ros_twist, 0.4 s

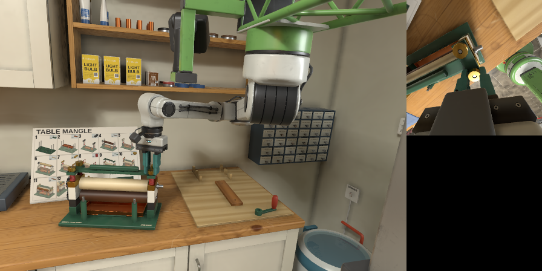R 628 256 1093, 0 0 -100, -47 -88 0, 24. Base. Camera -210 300 1423, 94 -25 -23, -24 -97 6

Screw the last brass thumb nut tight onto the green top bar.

twist: {linear: {x: -0.002, y: 0.001, z: 0.002}, angular: {x: 0.00, y: 0.00, z: 0.36}}
gripper: {position: 0.039}
cmd_vel: {linear: {x: 0.000, y: 0.000}, angular: {z: 0.000}}
